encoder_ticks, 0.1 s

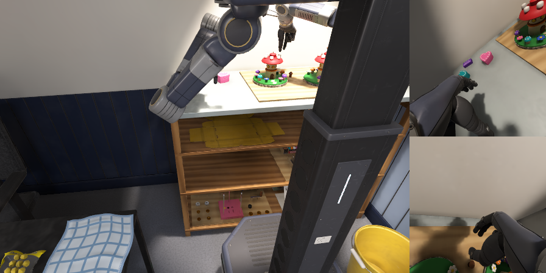R joints 17 80 -71 62 36 -91 73, 668 -161 1007, 1 0 -100, 81 -58 1, 32, tips 15 23 124, 24 70 125, 7 70 125, -10 40 65, -21 39 59. L joints 71 46 -73 130 36 -98 32, 407 234 975, 0 0 -100, -100 0 0, 96, tips 15 12 123, 21 -106 124, 4 -106 125, -13 -107 122, -28 -104 102. Torso joints 584. Base. Camera -532 367 1303, 83 -8 -55, -11 -99 -3
2245,2963,1237,2756,2458,1008,2880,32,15,23,124,24,70,125,7,70,125,-10,40,65,-21,39,59,2857,2569,1220,3532,2460,936,2414,96,15,12,123,21,-106,124,4,-106,125,-13,-107,122,-28,-104,102,584,0,0,2048

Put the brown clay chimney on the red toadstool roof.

2300,2923,1222,2832,2442,981,2929,29,15,27,124,24,69,125,7,69,125,-10,40,64,-21,39,58,2857,2569,1220,3532,2460,935,2414,96,15,12,123,21,-106,124,4,-106,125,-13,-107,122,-28,-104,102,584,0,0,2048
